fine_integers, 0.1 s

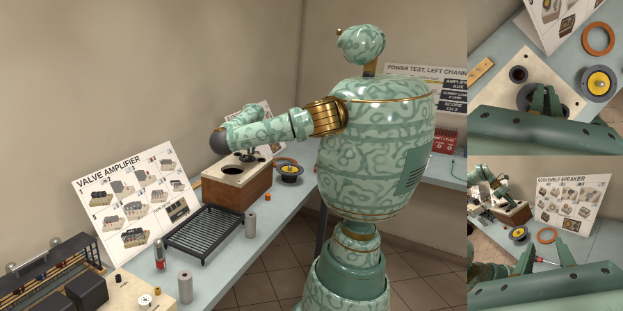R 409 -383 266, 46 77 -43, 86 -51 2, 40. L 479 137 167, 28 -23 -93, -64 -77 0, 8. Base. Camera -531 1053 735, 71 -58 -40, -63 -78 0
40871,-38251,26606,-19841,-11469,-12637,4026,47891,13695,16704,27978,-10150,5181,775,0,0,0

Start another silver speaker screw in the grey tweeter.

40881,-38247,26616,-19841,-11472,-12638,4026,47942,13690,16559,27986,-10141,5168,501,-4,5,2
